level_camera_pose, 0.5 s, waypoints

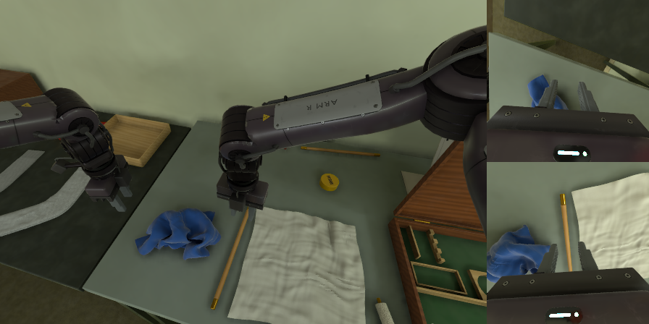R -1 523 320, 0 100 -1, 95 0 -32, 36. L -321 519 357, 0 100 0, 0 0 100, 36. Base. Head 0 46. Camera 620, 0 72 69, 100 0 0
R500631330500600499595500468036 L420630339500600500500500600036 B500500500 E500500

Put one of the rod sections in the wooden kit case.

R496644324 E499500
